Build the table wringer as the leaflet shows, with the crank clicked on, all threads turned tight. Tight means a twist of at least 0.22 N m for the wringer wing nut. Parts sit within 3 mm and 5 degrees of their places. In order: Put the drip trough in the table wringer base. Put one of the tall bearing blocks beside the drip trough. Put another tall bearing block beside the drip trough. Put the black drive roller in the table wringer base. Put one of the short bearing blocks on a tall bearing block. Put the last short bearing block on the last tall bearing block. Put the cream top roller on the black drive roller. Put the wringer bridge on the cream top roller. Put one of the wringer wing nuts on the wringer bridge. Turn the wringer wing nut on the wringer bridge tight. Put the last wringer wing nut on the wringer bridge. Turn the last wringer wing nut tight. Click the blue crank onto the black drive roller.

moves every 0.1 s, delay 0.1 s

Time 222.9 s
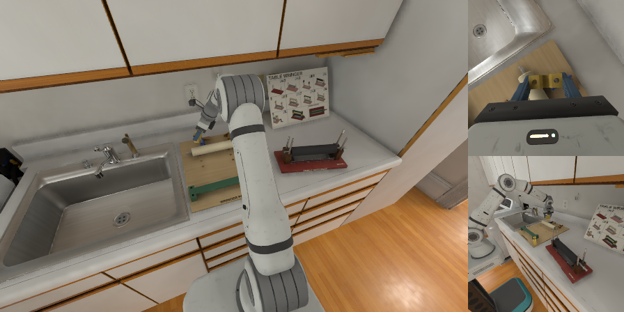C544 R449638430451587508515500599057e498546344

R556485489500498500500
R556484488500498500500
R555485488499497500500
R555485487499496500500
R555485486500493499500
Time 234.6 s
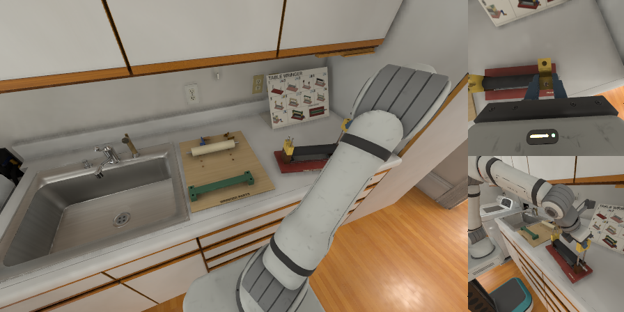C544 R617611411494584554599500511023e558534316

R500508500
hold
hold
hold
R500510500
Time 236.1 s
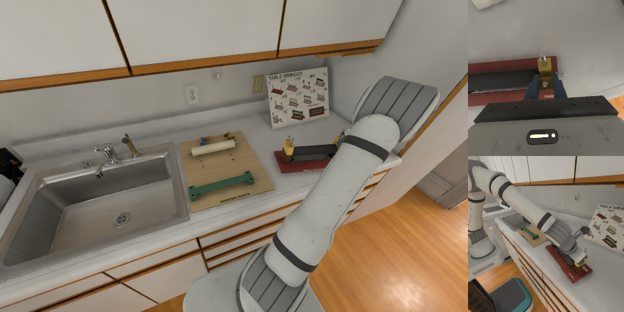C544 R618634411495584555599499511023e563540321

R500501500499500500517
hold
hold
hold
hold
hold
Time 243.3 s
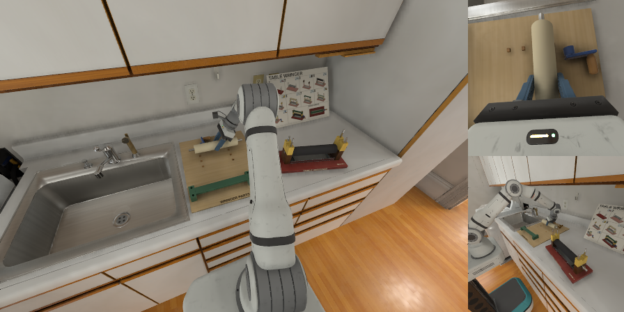C544 R471649424447583484470499596043e509554353

R548464493499504500500
R549466493500504500500
R550468493500504500500
R551470493500503501500
R552473494500503501500
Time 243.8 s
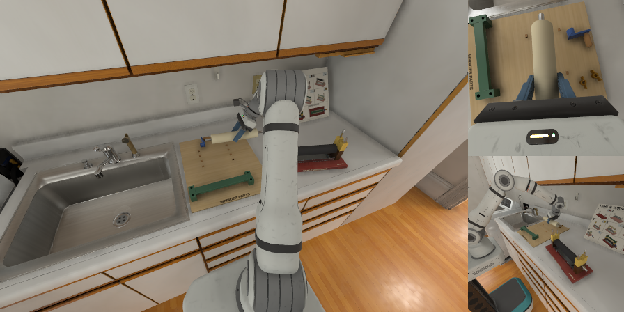C544 R495632421446583488478500597043e521544344

R553475495500503500500
R554476494500503500500
R555478494500503500500
R556481495500503500500
R556483495500502500500
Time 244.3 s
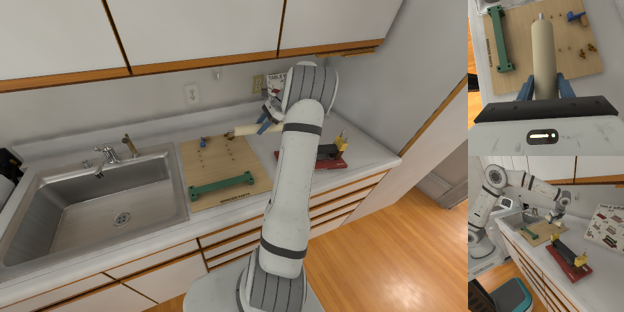C544 R522620418445583491483500599043e533540338

R556485495500502500500
R557487495500502500500
R558489496500502500500
R558490496
R558492496500501500500
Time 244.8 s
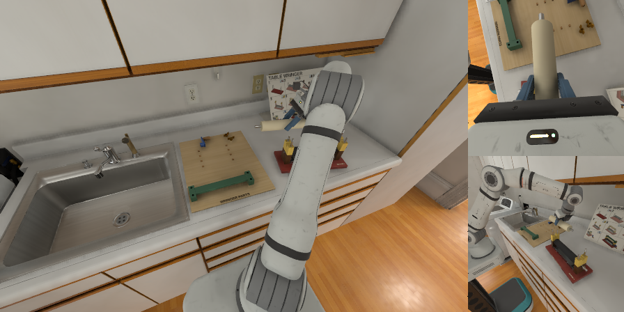C544 R551613415444583493487500599043e546544338

R557496495500502500500
R554501493
R545512491
R535522489
R522527489
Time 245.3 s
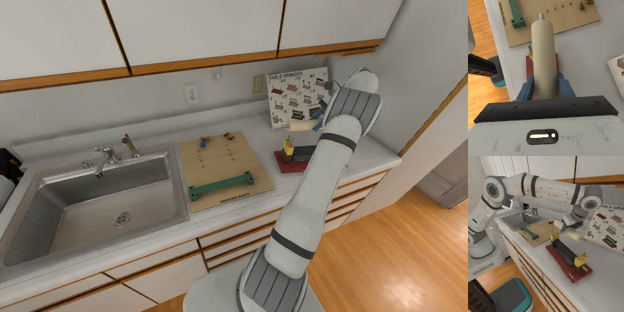C544 R579614412444583494489500599043e560554339

R512524490500501500500
R504514494
hold
hold
hold
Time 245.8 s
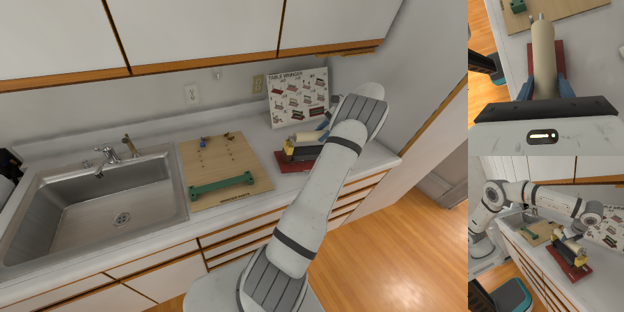C544 R585624409444583494489500599043e564556339

R500501499501500498500
R499504498501499496500
R499506499
R499507500500500499500
R499507500
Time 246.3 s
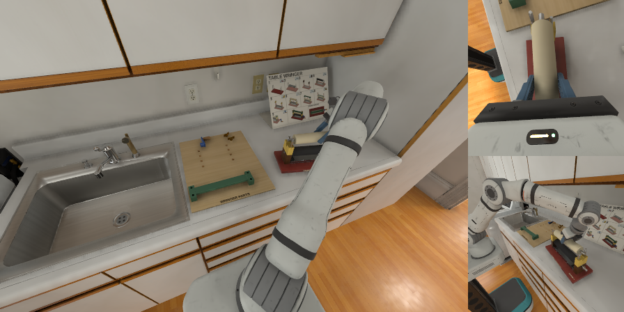C544 R585626409448585495489499599043e563555339

R497505499
R497506499500500502500
R499510500500500503500
R502514500500500503500
R502512500500500502500
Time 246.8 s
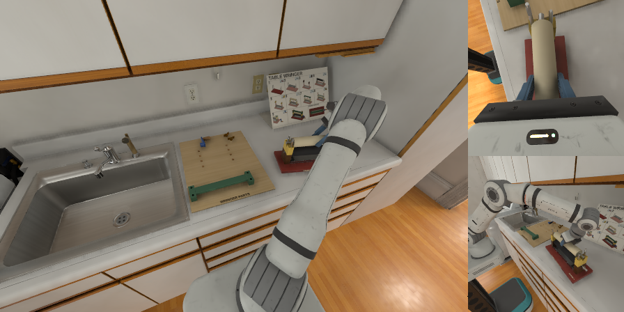C544 R584631409445583494489499599043e563556339

R501506499
R501501499
hold
hold
R500500499500500500518
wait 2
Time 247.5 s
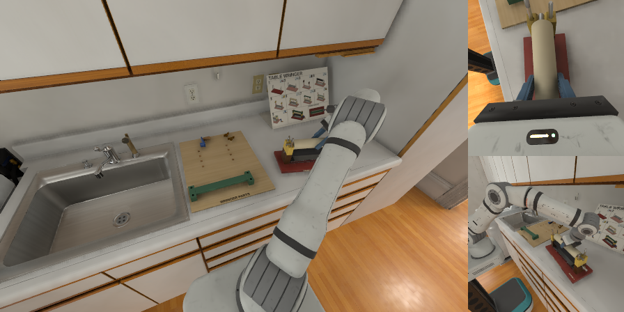C544 R585634409444583495489499599043e565558340

R500500500
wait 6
R500500500
hold
hold
R498487500
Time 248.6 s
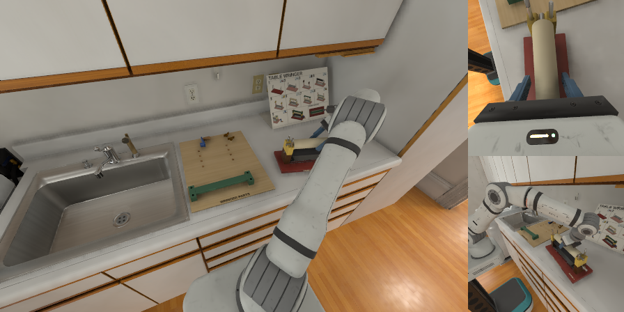C544 R585634409444583495489499599061e565558340

R495474499500500500490
R486465496500499500500
R476467493500498500500
R464474491500497500500
R454483489500496500500
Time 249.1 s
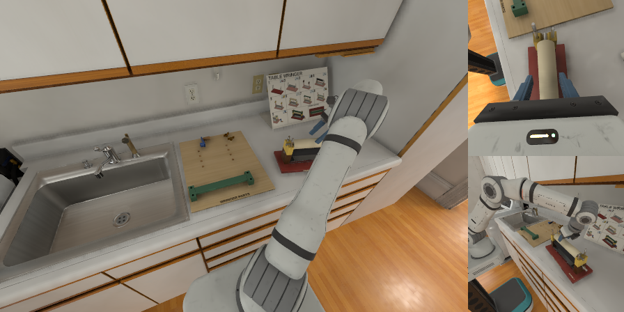C544 R579623407444583494488499599051e560551337

R448490487500496500500
R446494487500496500500
R446496486499496500500
R446498485499496500500
R446500483500496500500
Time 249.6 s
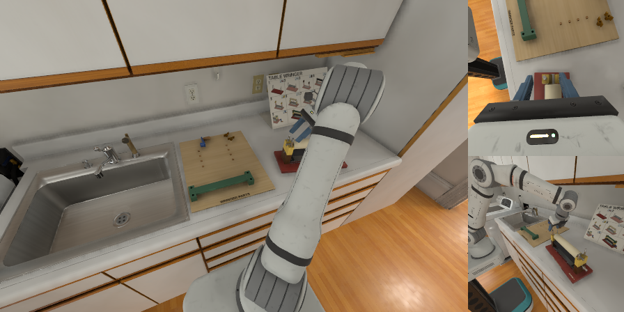C544 R554617401445583490481499598051e545537330

R446502482500496501500
R448505481500496501500
R449509480500496500500
R450512478500496500500
R451514477500496500500
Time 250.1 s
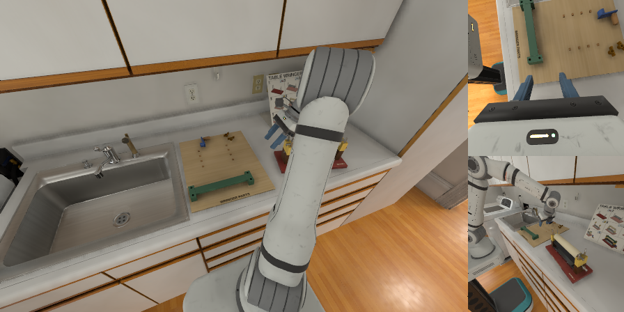C544 R527620392446583486474499597051e532528321

R453517476500497500500
R454519475500497500500
R454519475500497500500
R454518475
R453516475499498501500
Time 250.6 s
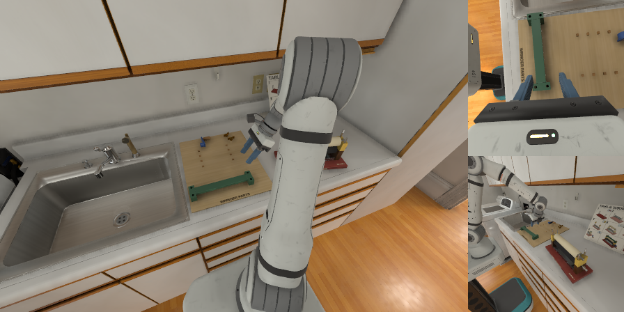C544 R502629379447583483469499595051e522524316

R452513475
R453512476
R455511477
R464508481
R475505487
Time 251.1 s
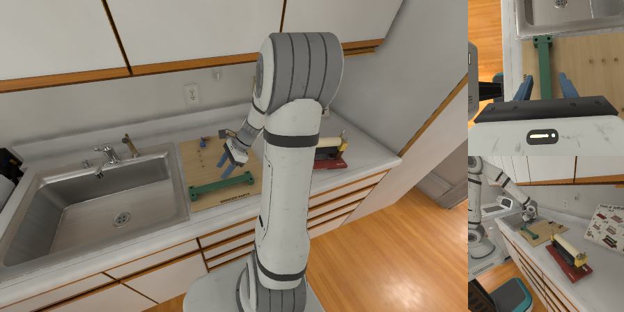C544 R478636367447583481467500594051e513522312

R488503494500500500500
R496501498
hold
hold
R499510500
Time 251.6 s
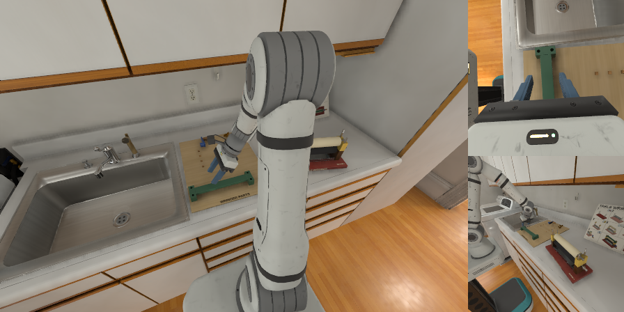C544 R471637363447583481467500594051e511522310

R498522500
R498532500
R499534500501500500500
R500529499
R500521500500500500460
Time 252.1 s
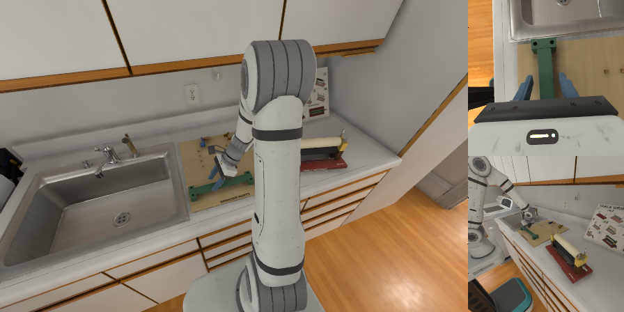C544 R471650363447583482467500594051e509526319

R500512500500500500460
R500506500500501500460
R500501499500500500460
R500500500500500500500
hold
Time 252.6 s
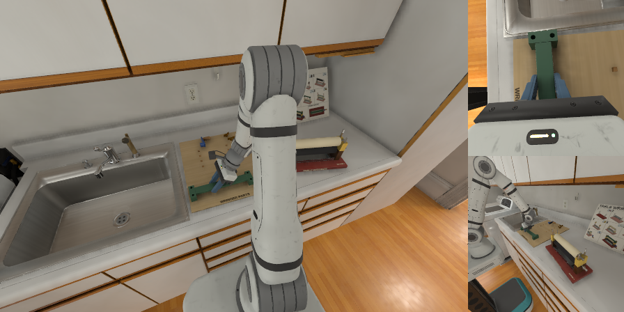C544 R471655363447583482467500594032e509528324

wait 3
R508488503
R517477505500501500500
R532470509501503500500
R542469511500505500500
R549470514500505500500
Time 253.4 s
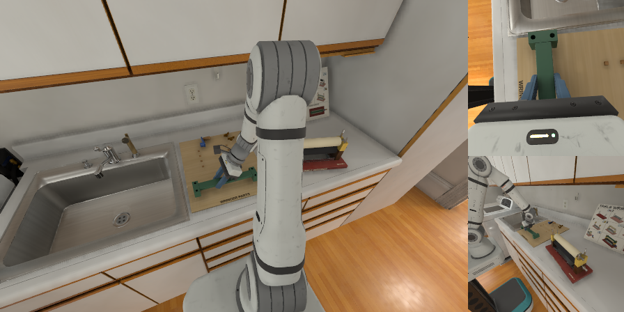C544 R477648365446583483469499595031e513525319

R550471515500505499500
R550472515500505499500
R550473516500505499500
R550473518500505500500
R550474520500505500500
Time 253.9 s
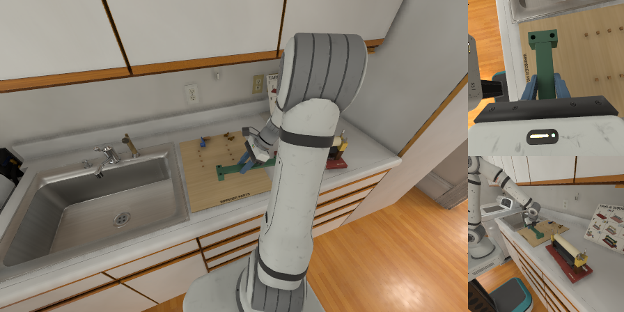C544 R502634372445583488477500597031e523523312

R550475522500504499500
R549476524500504499500
R548477526500503499500
R548479527500503500500
R548480529500503500500
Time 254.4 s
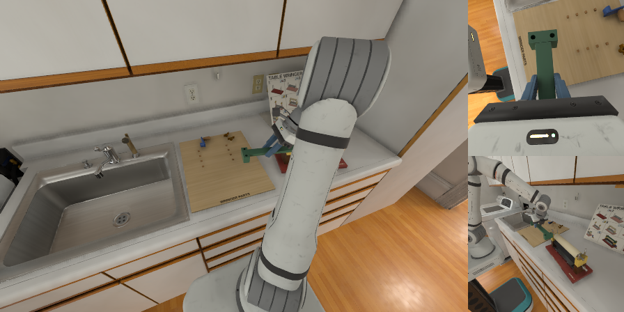C544 R527621384445583491485500599031e531525314

R549482529
R550485528500502499500
R551489528
R551492526
R548495524
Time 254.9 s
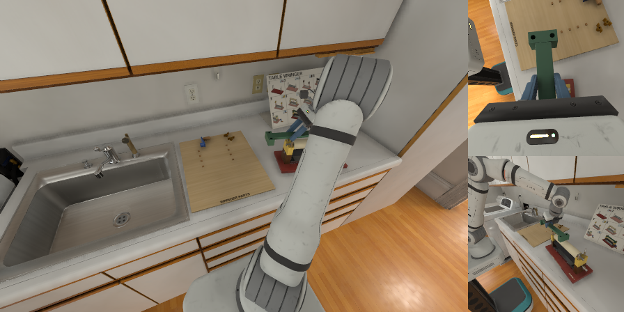C544 R553613398444583493488500599031e544533325

R539497519501501500500
R528498513
R515498507
R505498503500500499500
hold
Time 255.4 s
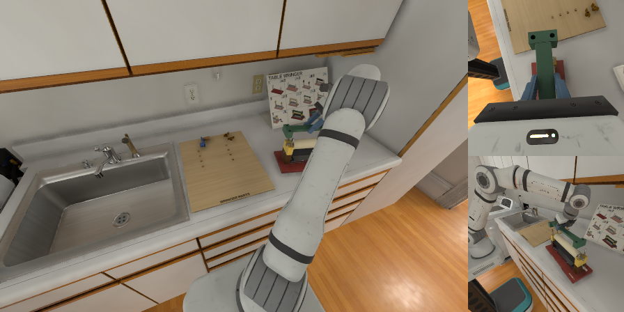C544 R570612407444583494489500599031e554544333

hold
R500499499
hold
R504499500
R513499502501500499500
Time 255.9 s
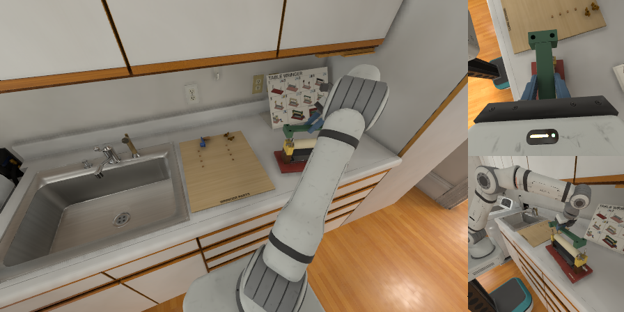C544 R570612407444583494489500599031e554544334

R517501502
R514505501
R506508500500500499500
R502510500
R500509500
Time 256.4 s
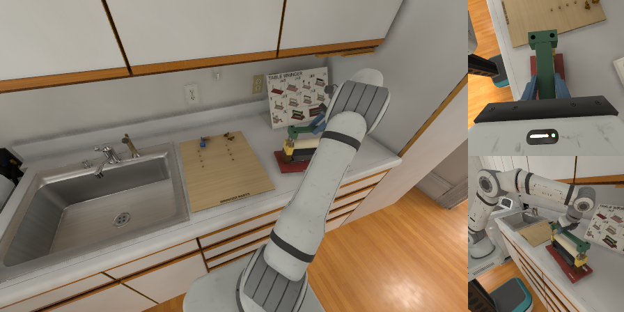C544 R576614408445583494489499599031e557547335

hold
R500500500
hold
hold
R500506500
R500513499
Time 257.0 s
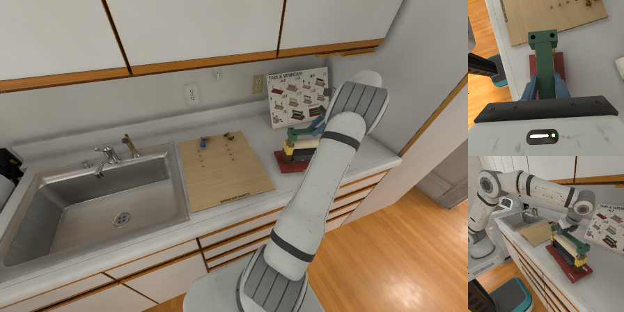C544 R576617408445583494489499599031e557548336

R500517500
R501514500
R500512499
R500510499
R500505500
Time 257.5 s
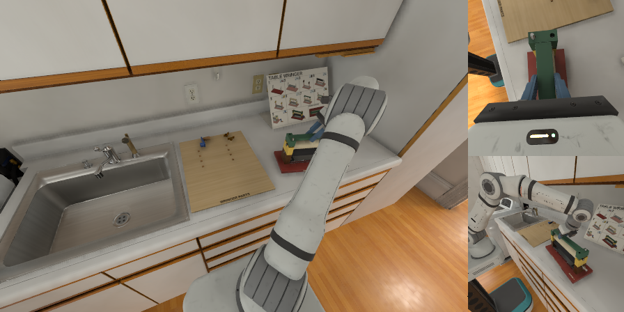C544 R576625408445583494489499599031e558550337

hold
R501499500
hold
R500500500500500499517
hold
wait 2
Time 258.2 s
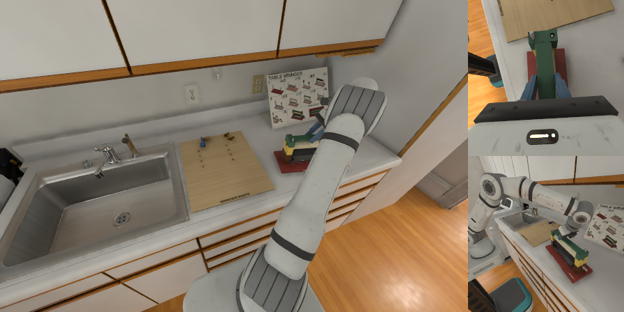C544 R576626408445583494489499599038e559550337

R500500500500500500500
hold
hold
hold
R499487499
R496475499500500499483
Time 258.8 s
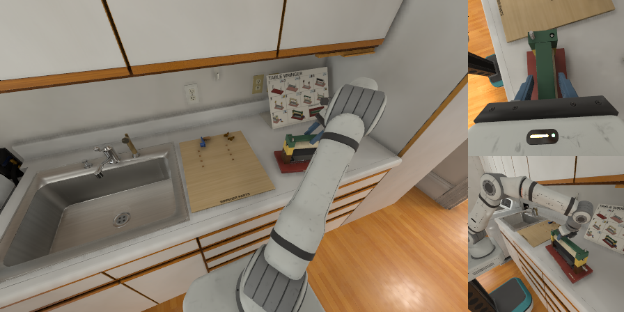C544 R576626408445583494489499599048e559550337

R486471497501498497500
R474477496501497494500
R460484495501495492500
R449490496501494490500
R444496499502493489500
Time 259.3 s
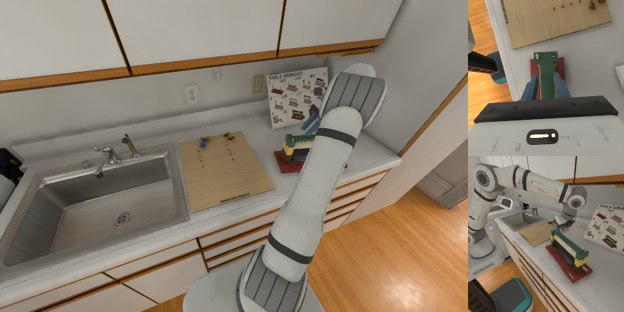C544 R566615407451587493485499599031e550541332

R444501505502493488500
R446507511503493487500
R449512518503493487500
R452517524503492488500
R457522530503493489500
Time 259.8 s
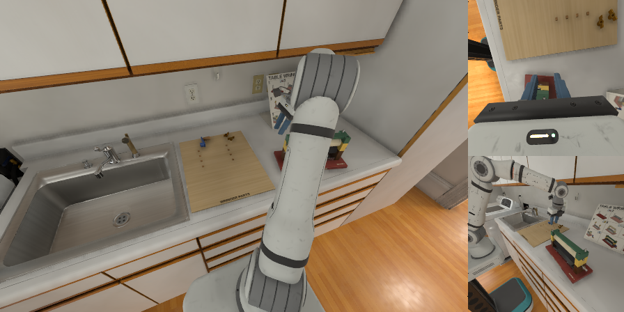C544 R538616410472596493473500596031e531533329

R462526535504493489500
R465528537504494490500
R467529538504494491500
R467529539504495492500
R463526538504496493500
